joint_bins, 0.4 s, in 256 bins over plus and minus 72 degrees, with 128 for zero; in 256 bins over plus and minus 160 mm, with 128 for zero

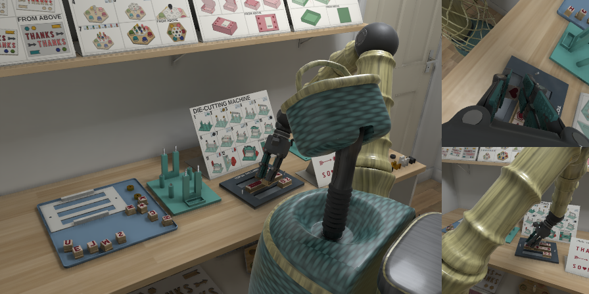R joints 161 35 -27 110 7 -57 48, 549 -507 97, -3 53 -84, 100 4 -1, 26. Torso joints 529. Camera -225 672 914, 58 -68 -45, -75 -66 3

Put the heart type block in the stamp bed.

128 129 117 124 138 129 127 0 128
